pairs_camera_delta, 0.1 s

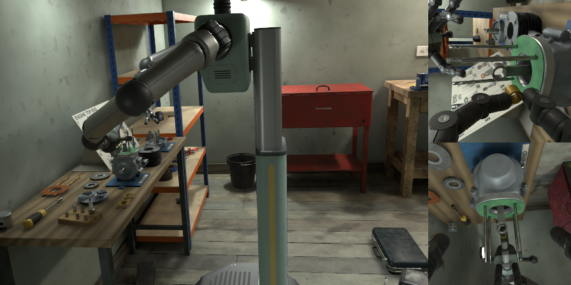R -359 -92 1768, -6 87 -49, 99 -2 -14, 100, tips 0 -60 145, 23 102 129, 0 58 147, -23 103 129. L -382 -5 1582, 12 2 99, 0 100 -2, 10, tips 0 32 148, 23 -105 127, 0 4 137, -23 -104 128. Base. Camera 596, -5 -96 -27

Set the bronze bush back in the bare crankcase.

R: position x=+0 y=+0 z=+0 rotation rx=-0.1 ry=+0.0 rz=+0.0 grip=+1 thumb thumb_x=+0 thumb_y=+0 thumb_z=+0 index index_x=+0 index_y=+0 index_z=+0 middle middle_x=+0 middle_y=+0 middle_z=+0 ring ring_x=+0 ring_y=+0 ring_z=-1 | L: position x=+3 y=-3 z=+17 rotation rx=+2.1 ry=-0.1 rz=-0.1 grip=-10 thumb thumb_x=+0 thumb_y=-3 thumb_z=+0 index index_x=+0 index_y=+0 index_z=+0 middle middle_x=+0 middle_y=+3 middle_z=-2 ring ring_x=+0 ring_y=+0 ring_z=+1 | base forward=+0 left=+0 turn_left=+0.0
